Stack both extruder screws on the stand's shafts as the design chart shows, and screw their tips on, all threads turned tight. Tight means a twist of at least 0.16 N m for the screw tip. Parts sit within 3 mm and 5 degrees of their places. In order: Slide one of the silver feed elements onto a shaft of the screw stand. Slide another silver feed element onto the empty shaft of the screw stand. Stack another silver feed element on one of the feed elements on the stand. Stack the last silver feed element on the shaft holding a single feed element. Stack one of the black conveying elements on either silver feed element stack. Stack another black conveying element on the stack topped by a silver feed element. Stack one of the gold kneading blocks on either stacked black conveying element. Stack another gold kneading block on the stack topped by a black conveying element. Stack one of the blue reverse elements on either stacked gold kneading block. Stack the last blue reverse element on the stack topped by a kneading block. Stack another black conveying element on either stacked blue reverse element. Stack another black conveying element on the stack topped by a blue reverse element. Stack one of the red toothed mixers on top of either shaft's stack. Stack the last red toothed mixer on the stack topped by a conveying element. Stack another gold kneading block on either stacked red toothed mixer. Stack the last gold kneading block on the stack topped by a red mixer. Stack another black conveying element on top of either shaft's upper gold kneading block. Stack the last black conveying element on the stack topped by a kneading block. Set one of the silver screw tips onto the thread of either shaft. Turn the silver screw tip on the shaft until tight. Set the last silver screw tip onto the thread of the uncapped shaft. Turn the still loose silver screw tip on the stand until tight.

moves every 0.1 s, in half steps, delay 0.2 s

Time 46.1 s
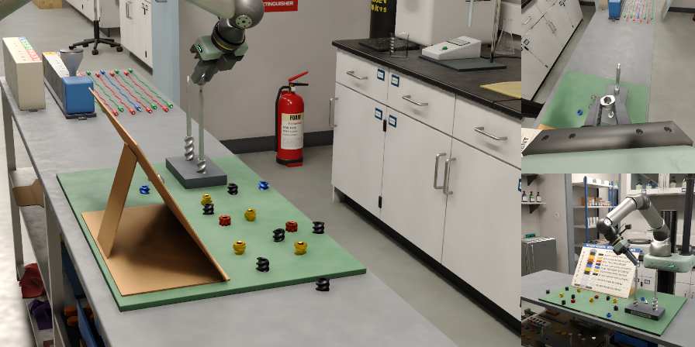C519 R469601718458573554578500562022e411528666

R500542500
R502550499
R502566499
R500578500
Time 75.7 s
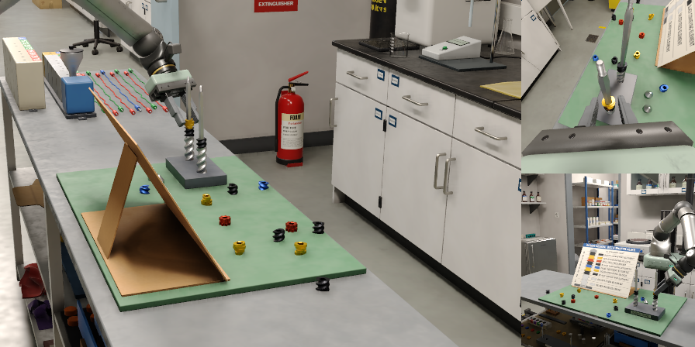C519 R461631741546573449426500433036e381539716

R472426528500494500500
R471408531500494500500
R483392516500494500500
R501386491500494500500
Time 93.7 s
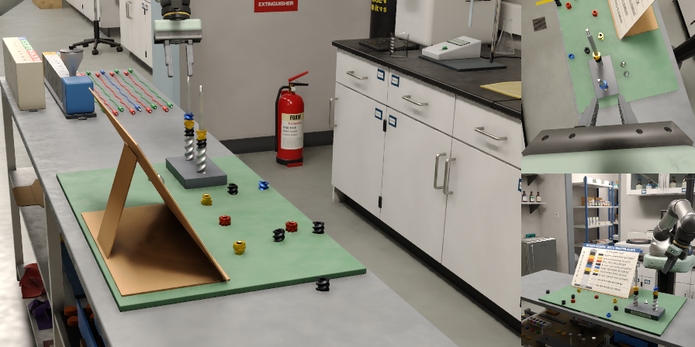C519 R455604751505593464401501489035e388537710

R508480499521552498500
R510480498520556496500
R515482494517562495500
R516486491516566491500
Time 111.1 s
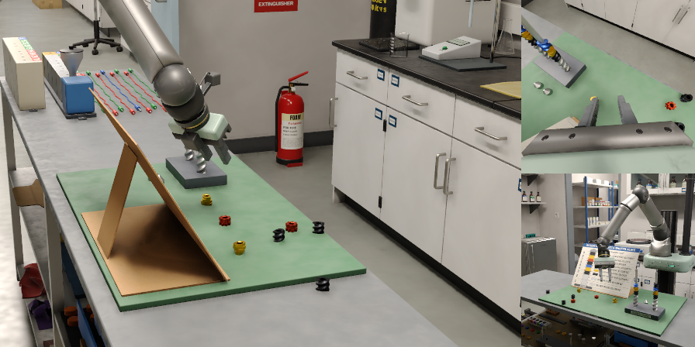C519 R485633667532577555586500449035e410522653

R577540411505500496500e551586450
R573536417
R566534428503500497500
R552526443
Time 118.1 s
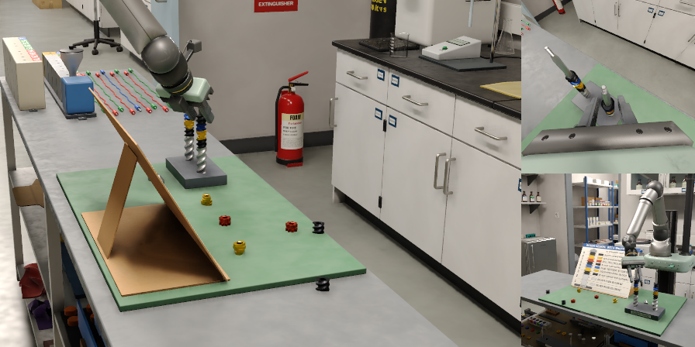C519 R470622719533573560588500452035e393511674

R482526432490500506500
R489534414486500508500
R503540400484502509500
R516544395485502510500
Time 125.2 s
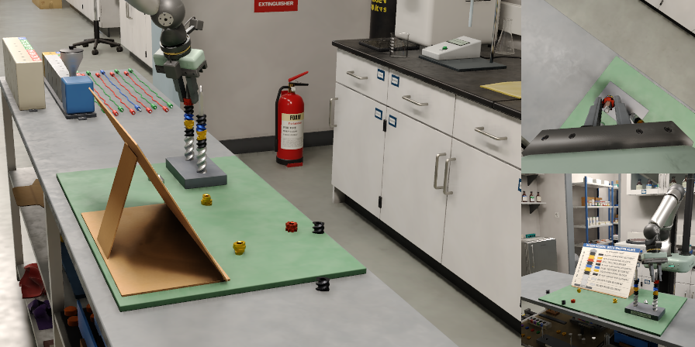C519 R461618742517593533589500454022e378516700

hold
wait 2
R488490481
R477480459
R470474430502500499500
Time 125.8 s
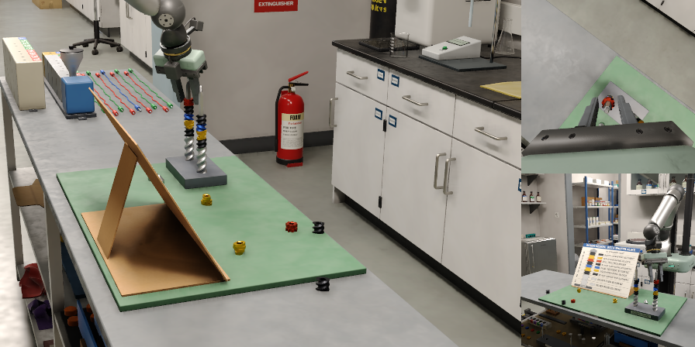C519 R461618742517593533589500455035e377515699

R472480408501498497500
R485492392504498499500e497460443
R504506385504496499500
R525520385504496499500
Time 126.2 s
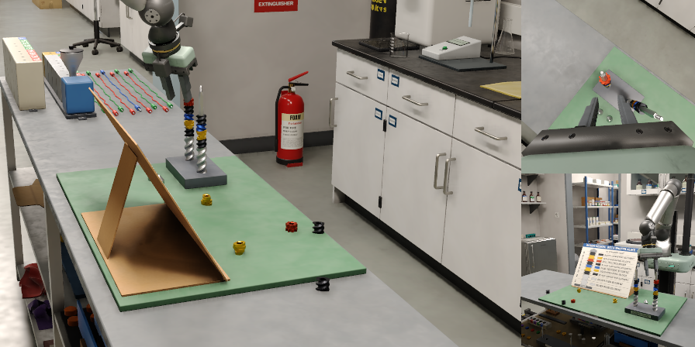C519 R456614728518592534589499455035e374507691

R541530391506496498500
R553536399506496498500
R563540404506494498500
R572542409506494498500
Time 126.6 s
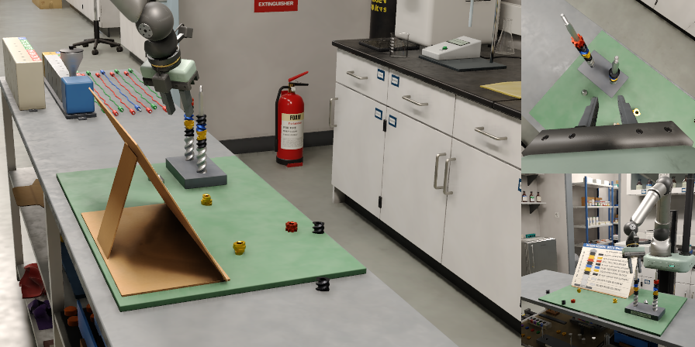C519 R462618701518590539591500458035e385506677

R576544414506496498500
R580544419506498498500e575562468
R581544423506496498500
R584544426503496497500
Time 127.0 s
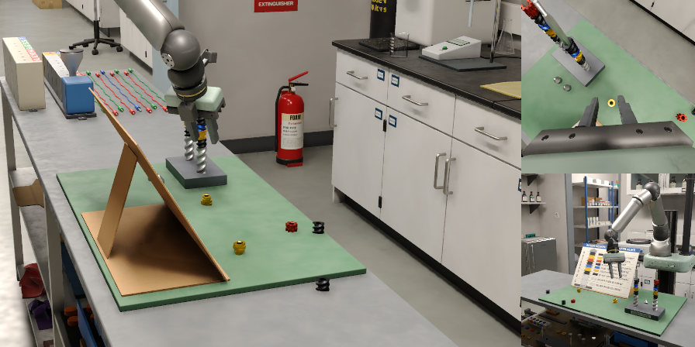C519 R476626683518589543592500461035e398514670

R586544425503498497500
R588542429506498498500
R589544432506496498500
R586542436
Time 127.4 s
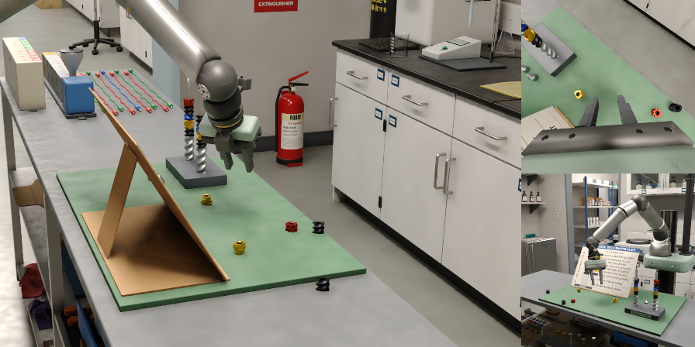C519 R496637665518587546593500464035e418536658

R578536443503498497500
R562526456
R544518470
R523508487
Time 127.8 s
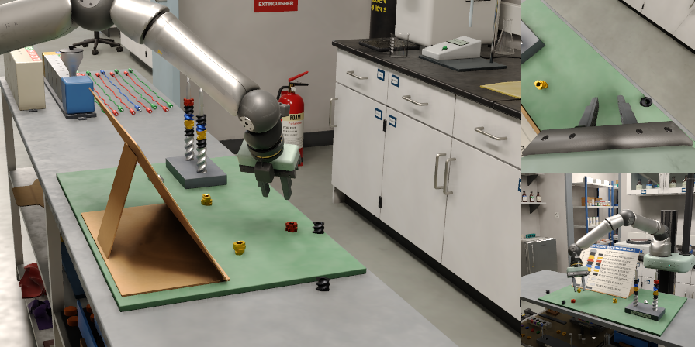C519 R514646651517585549594500466035e427557645

hold
hold
R501500502
R501502502
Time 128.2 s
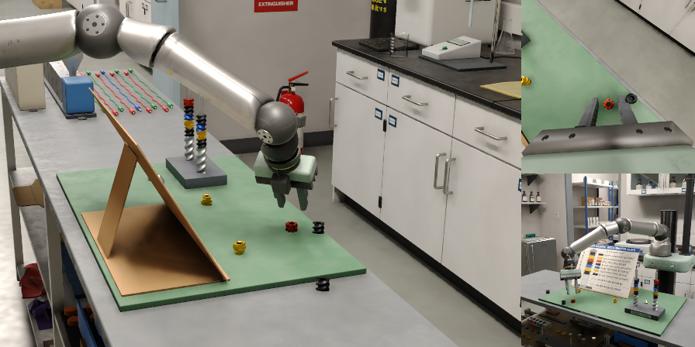C519 R518648649518585549594500466035e428562643

R500512500
R499522498
R499534498
R498538501
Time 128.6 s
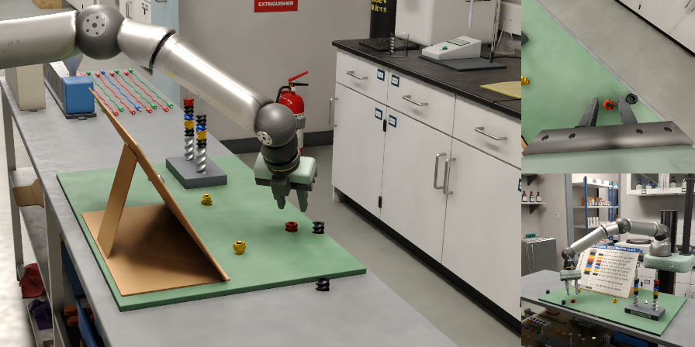C519 R518650649518585549594500466035e428563643

R498534501
R500526500
R502516499
R500508500502500499465
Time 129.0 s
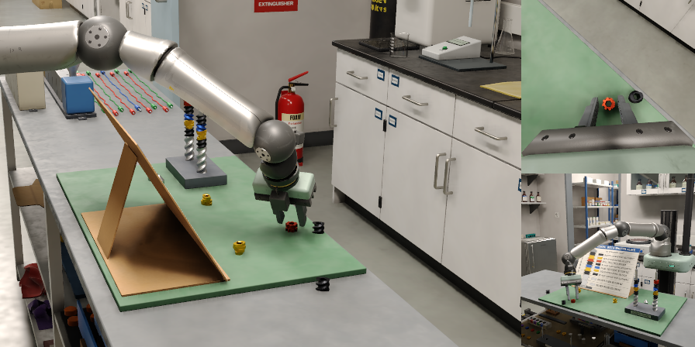C519 R518657649518585549594500466035e429568642

hold
R500500500
hold
R500498500
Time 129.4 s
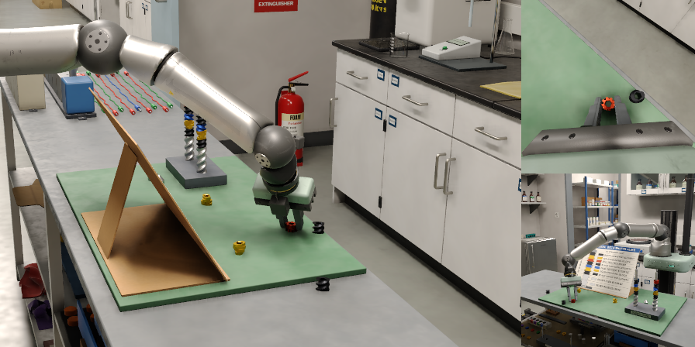C519 R518658649519585550594500466022e429569641

R498484501
R497464503
R492438512498502501500e491444525
R484418519e484422535
R473406534500506500500e475402545
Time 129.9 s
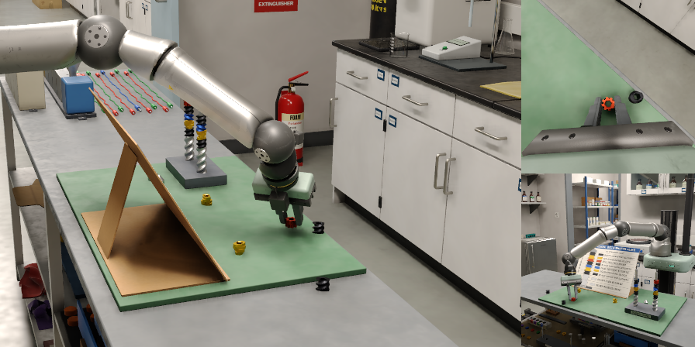C519 R518653649519585550594500466022e428562644

R461406548501508502500
R452414562501510502500
R447424568500510500500
R443432572500512500500
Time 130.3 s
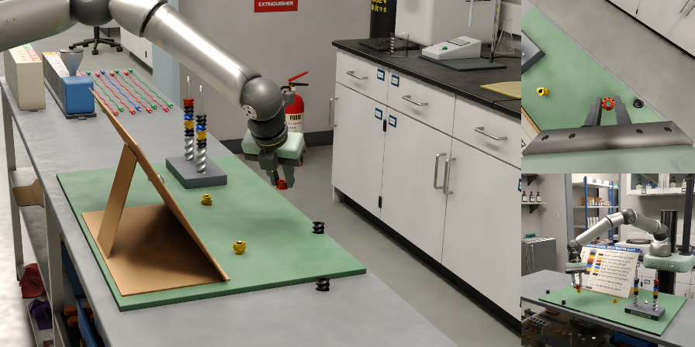C519 R511633658521585549592500461022e420539654

R438438576499512503500
R437444581499512503500
R438448583500512500500
R436450583500512500500e423440546
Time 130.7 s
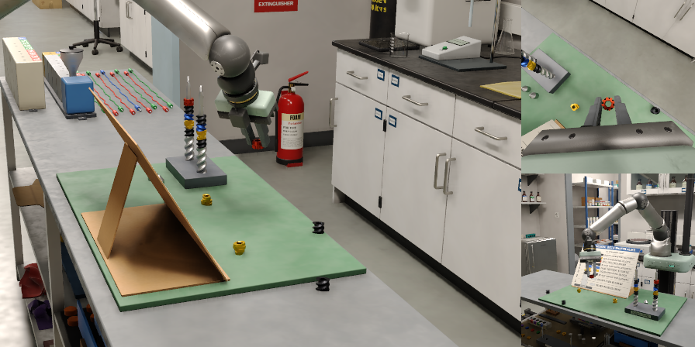C519 R498618674525585546588500452022e406520665

R436452583500512500500e423446544
R437456585500512500500
R437458585500512500500
R439462585501514502500
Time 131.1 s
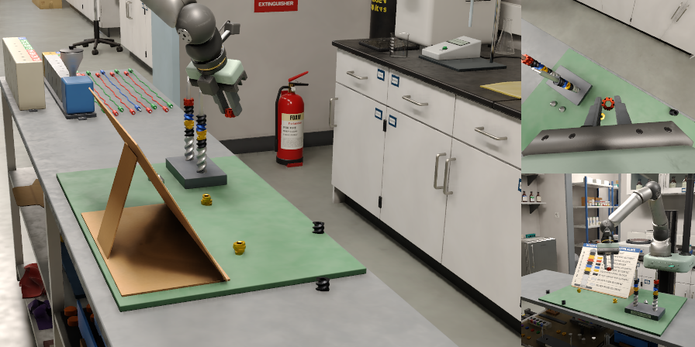C519 R484608692530585544583499444022e388507674

R441464584501512502500
R452472569500510500500
R465480548500508500500
R482490526
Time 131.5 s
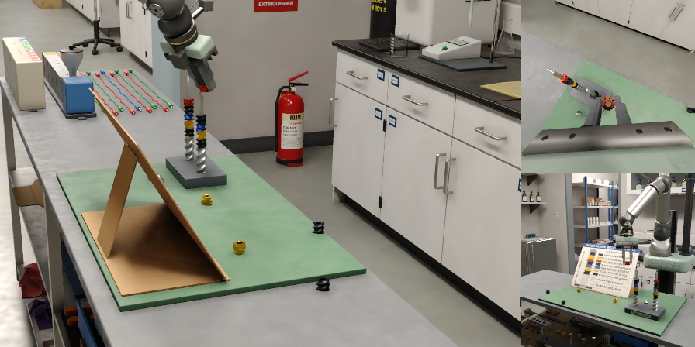C519 R470599711534585541577500437022e374500678

hold
hold
hold
R509502512
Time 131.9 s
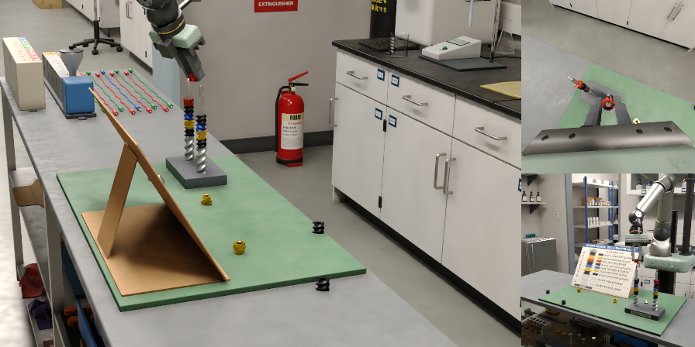C519 R467597715535585540576500435022e371499679

R519506520
R516510519
R510514509
R503520503
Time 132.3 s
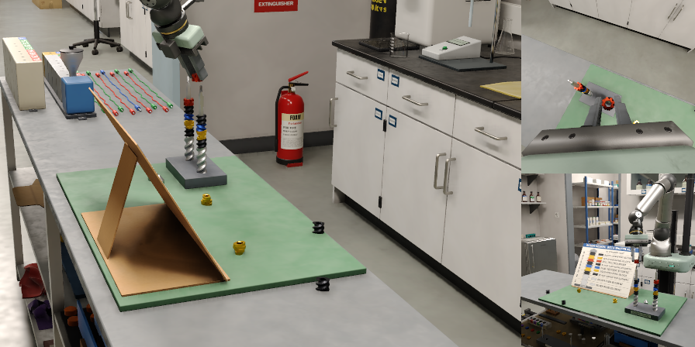C519 R469599718534585540576500435022e373501682

R501526502
R500530500
R502534499
R501544502
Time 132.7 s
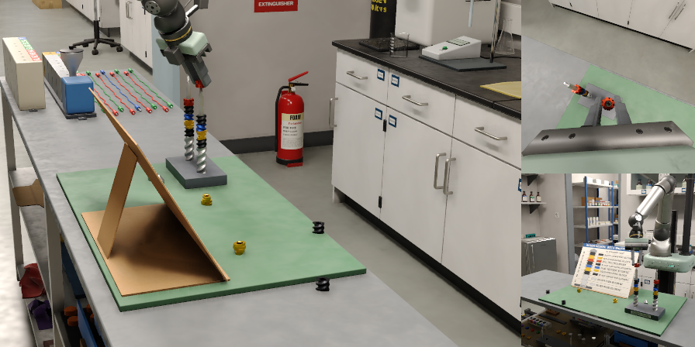C519 R470603719535585540576500435022e376503683

R500552500
R500550500
R500540500
R500524500e508512510
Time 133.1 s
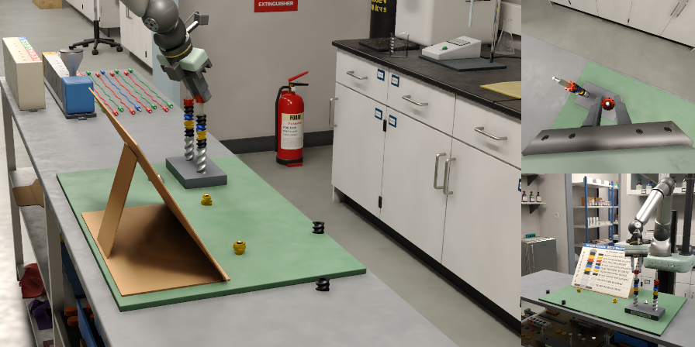C519 R470612719535585540576500435022e380506683

R500510500500500500513e501506508
hold
hold
hold
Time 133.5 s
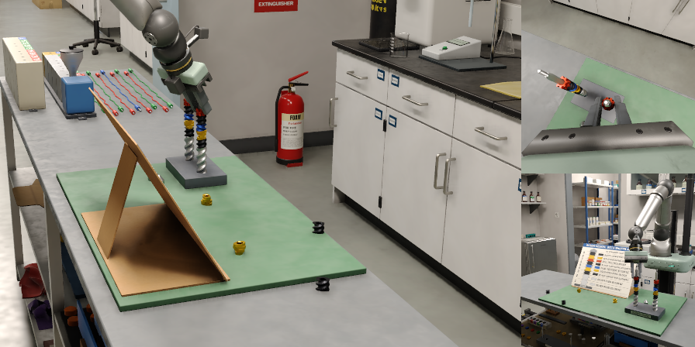C519 R470618719535585540576500435022e383508685

R500500500
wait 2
R487510484500496500500
R474522463500492500500
R476540439500488500500
R485560424500484500500
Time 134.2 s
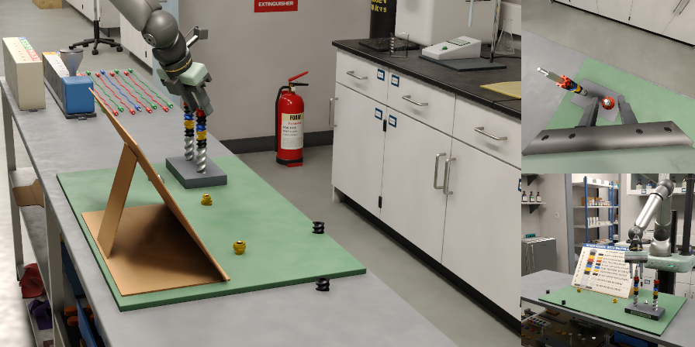C519 R468619716534585541577500436035e383507682

R503574415500486500500
R522578414500488500500
R531576421500488500500
R534570428500490500500
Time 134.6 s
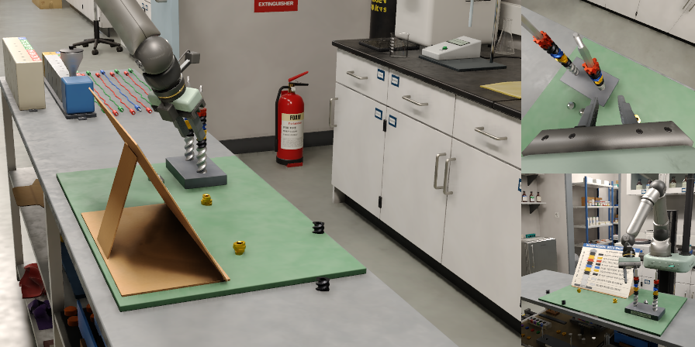C519 R467633700530585544583500444035e396513674

R528552446500494500500e548548485
R520536464500496500500
R510518483
R503506492
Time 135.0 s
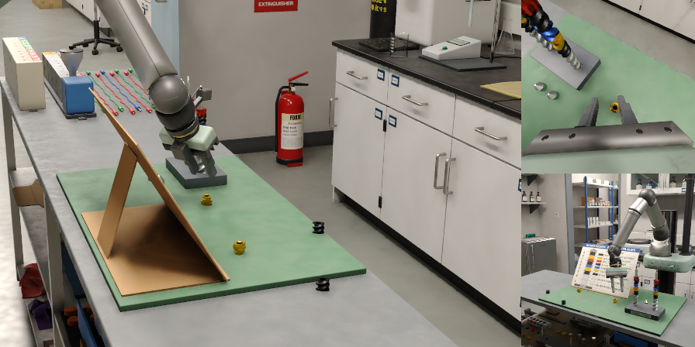C519 R474646686527585546586500450035e407524670

hold
hold
R500510500
R498522501
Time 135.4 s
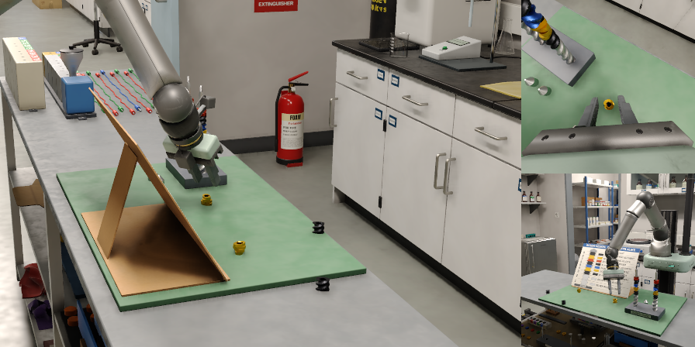C519 R475648684527585546587500450035e408525670

R501534502
R501538502
R500534500
R500524500
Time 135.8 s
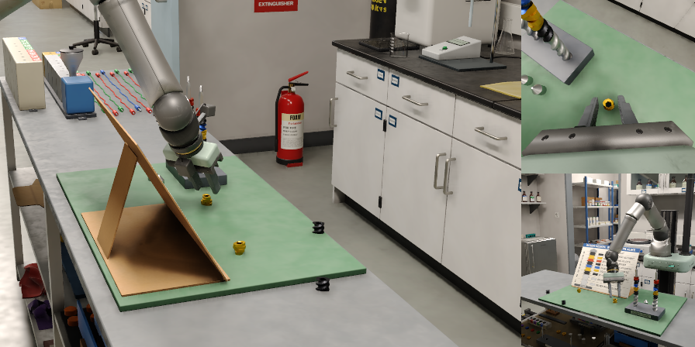C519 R474654685527585546587500450035e411529670

R500516500
R500508500500500500465
hold
hold
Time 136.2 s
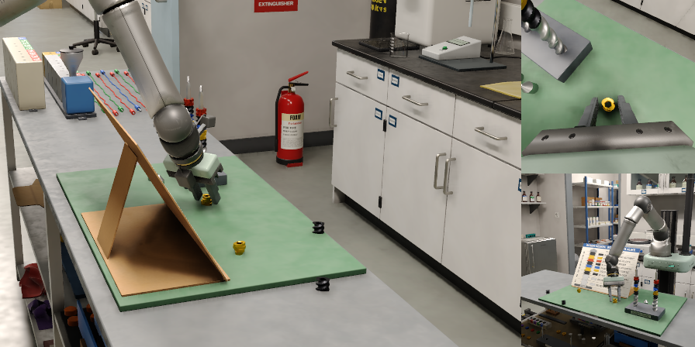C519 R475658685527585546587500450022e413532670

hold
R500498500
R498482501
R496462501
R492434507500498500500
R483414517500496500500e451438511
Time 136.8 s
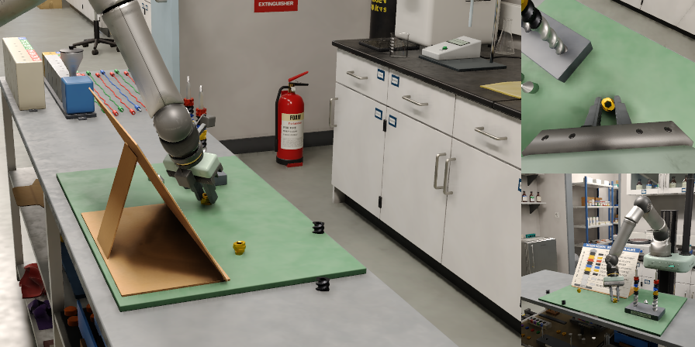C519 R474656685527585546587500450022e411529670

R472402533500494500500
R462400545498492501500
R455406559498490501500
R453412570500488500500
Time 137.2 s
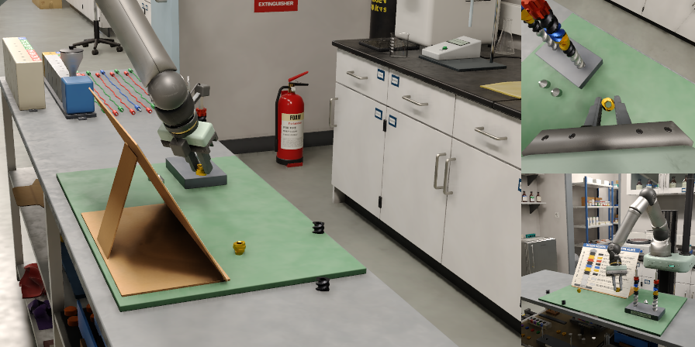C519 R471639689526584547588500452022e402518671

R457420582501486502500
R462426588501486502500
R471430595500488500500
R483432599500488500500
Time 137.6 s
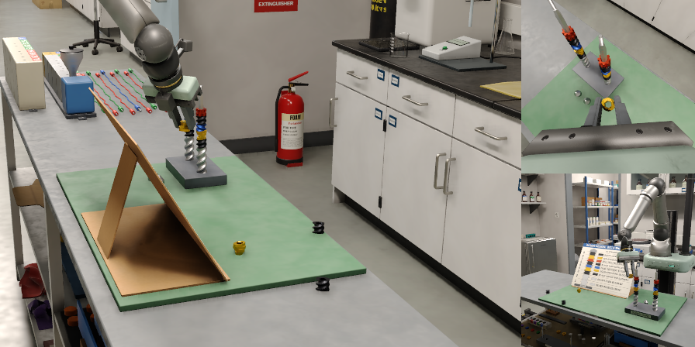C519 R460618706520585549592500461022e382503674

R499436601500488500500
R511444597502488499500
R516456578502492499500
R517468558500494500500e500514528
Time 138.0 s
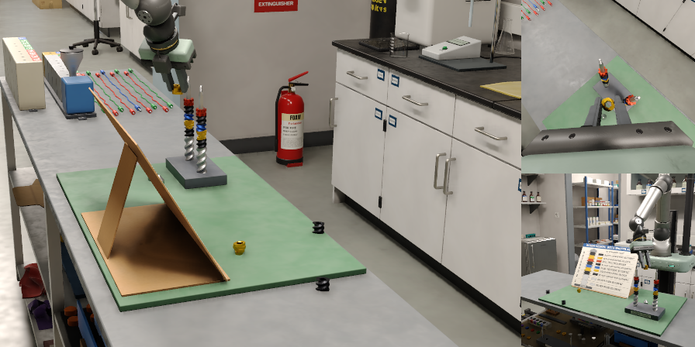C519 R457603727516585550595500470022e376502680

R512484530e501510519
R504494509e500504506
hold
hold
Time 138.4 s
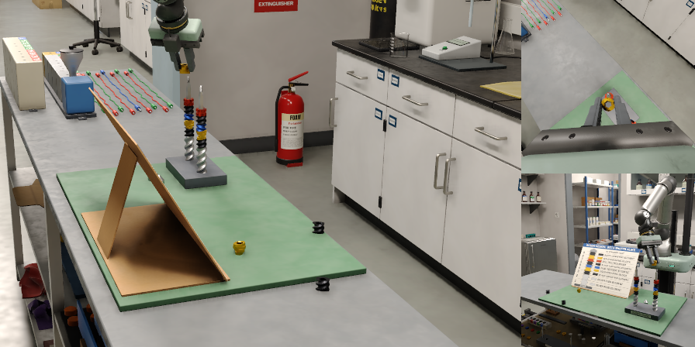C519 R460598738514585550596500474022e376504684

R504504516
R507506529
R507512527
R504514516
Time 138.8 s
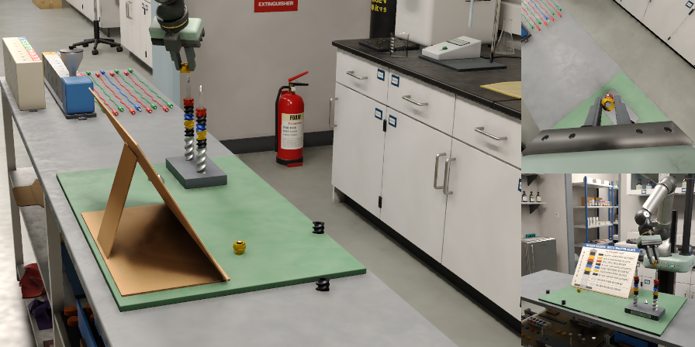C519 R460597739514585551596500474022e376504685

R502520506502502499500
R501526502
R500530500
R499532498
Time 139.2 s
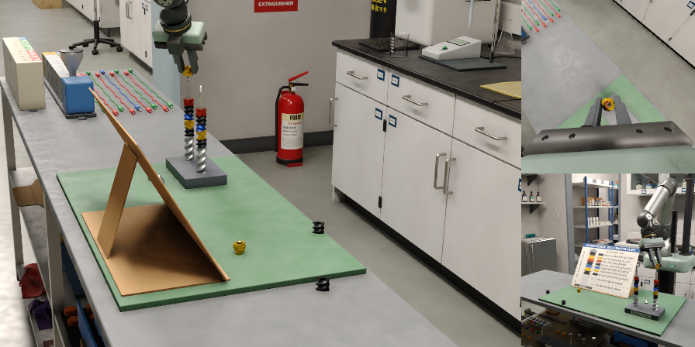C519 R461602743515585551596500473022e378507687

R500536500
R502538499
R500534500
R500526500
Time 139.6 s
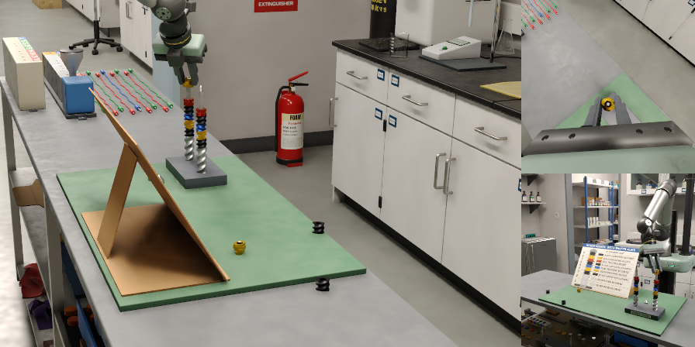C519 R461609743515585551596500473022e382510688

R500516500
R500506500500500500513
hold
hold
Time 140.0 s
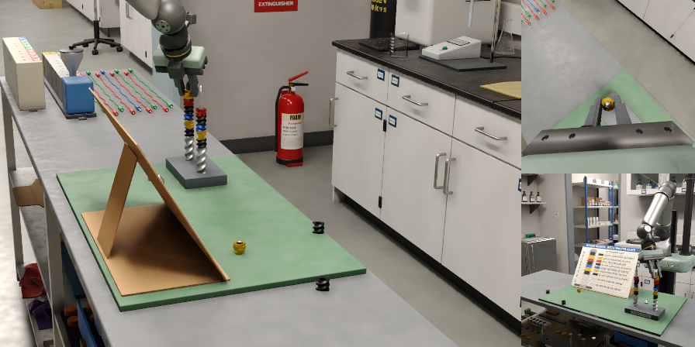C519 R461614743515585551596500473023e383511689

hold
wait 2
R494484485500498500500
R485468467500496500500
R480450445500494500500
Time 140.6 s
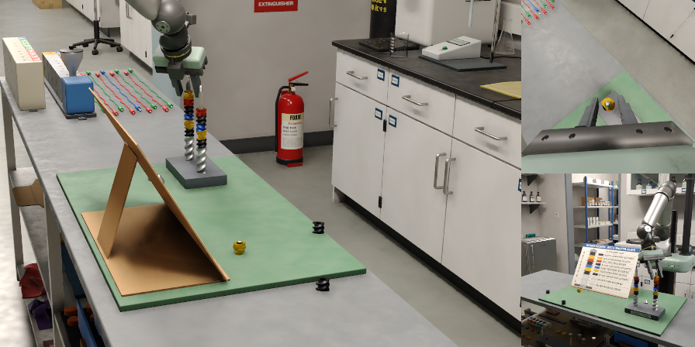C519 R461614743515585551596500473035e383511689

R480442428500492500500
R485446409500490500500
R493458395499490503500
R504476391499492503500e498482458
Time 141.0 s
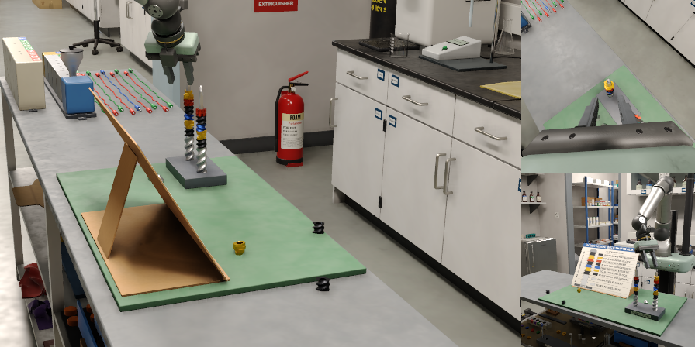C519 R457601726512585552598499479035e377501678

R511492388500492500500e512494465
R520510389500492500500
R527522390500492500500
R533534392500492500500
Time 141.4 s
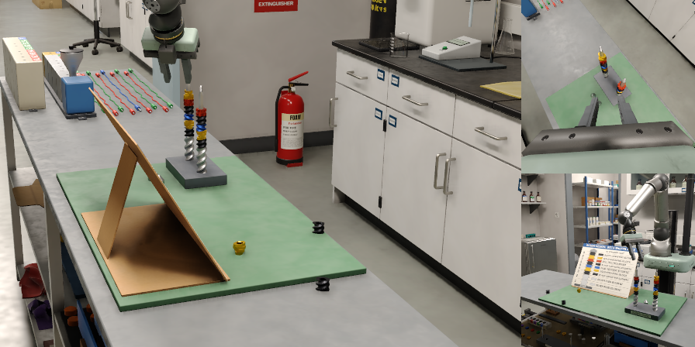C519 R458598705509585553599499484035e377499671

R534540396500494500500
R535546400498496501500
R537550404498496501500
R538554405500494500500
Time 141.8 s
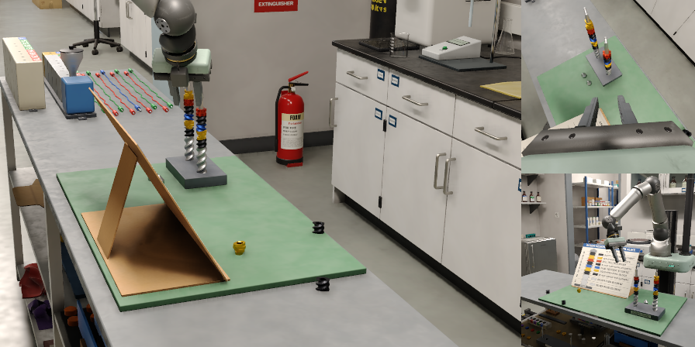C519 R467607679506585553599500490035e391505662

R540556406500494500500
R538558407500496500500
R539562409500496500500e562564460
R540562411500496500500e559570459
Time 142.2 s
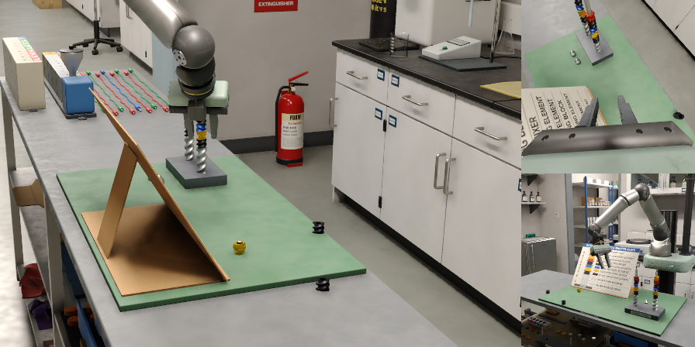C519 R475619658503585553600500494035e405516654

R541564413500496500500
R538564412499496498500
R538566412499496498500
R537562421
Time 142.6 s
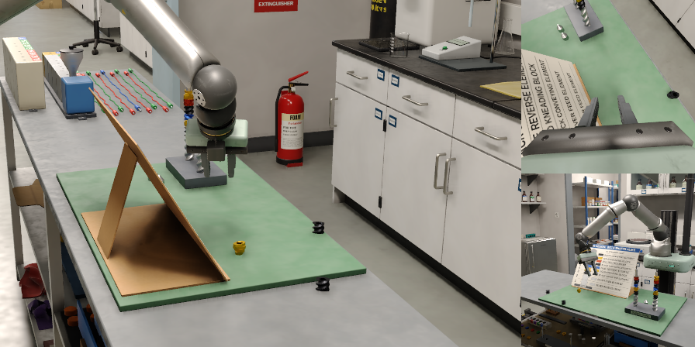C519 R484633639501585553600500498035e418533643

R532556429500498500500
R525544445
R517532461500498500500
R509516479
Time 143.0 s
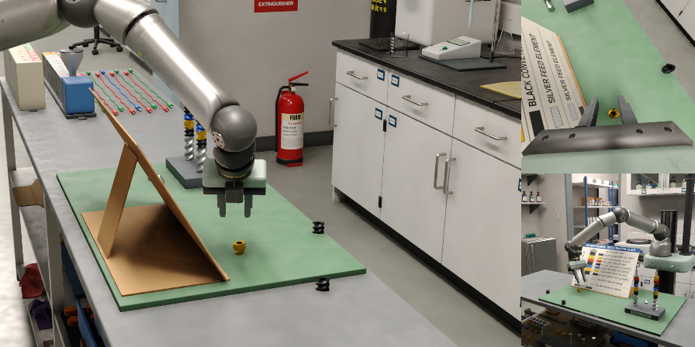C519 R491646623500585553600500500035e424549632

hold
hold
hold
R500512500
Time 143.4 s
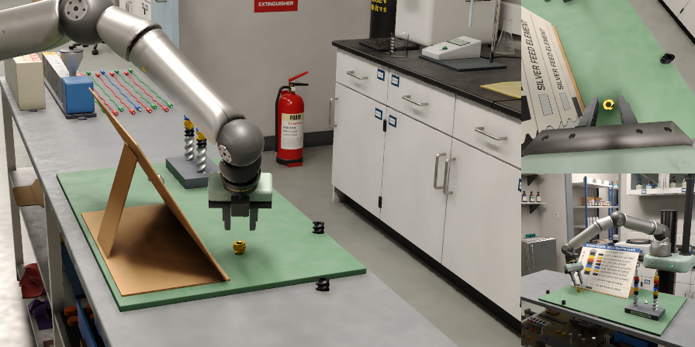C519 R492648621500585553600500500035e425553629

R500524500
R499534498
R499538498
R500534500
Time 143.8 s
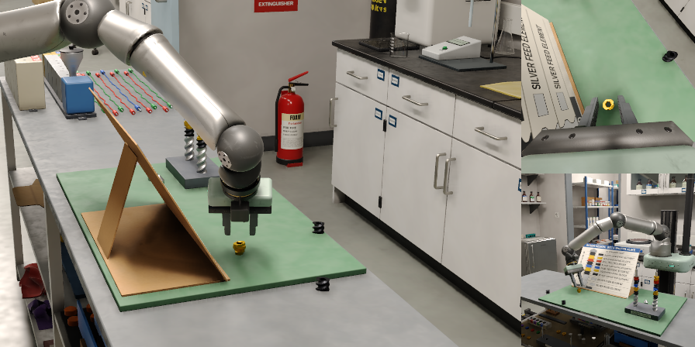C519 R492652621500585553600500500035e426556629

R500526500
R500514500
R500508500499500498465
hold
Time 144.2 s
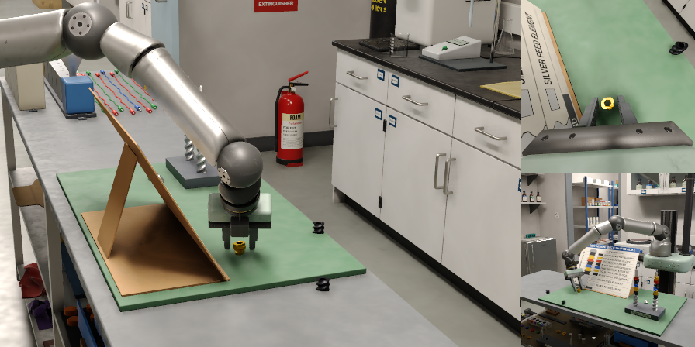C519 R492658620500585553600500500035e426559628

R501502502500500500500
hold
R501498502
R499482503
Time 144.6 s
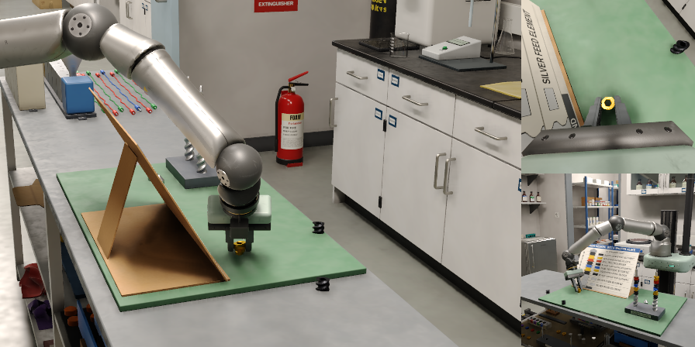C519 R492658620500585553600500500022e427560628

R498460505e495470515
R496434517500496500500e491452525
R494414533500494500500e485436532
R488406556500490500500
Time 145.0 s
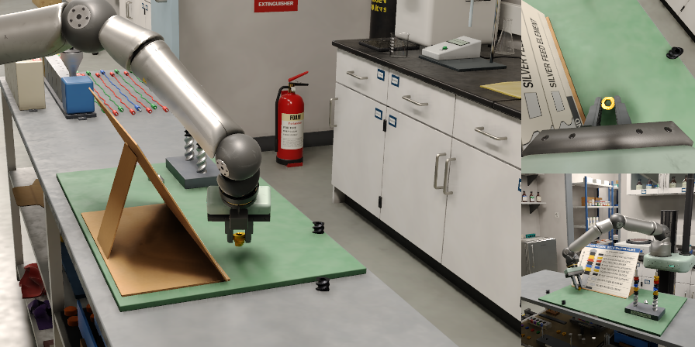C519 R492650622500585553600499501022e425553631

R483408576501488502500
R480416592501486502500
R478426601500484500500
R476436608500482500500
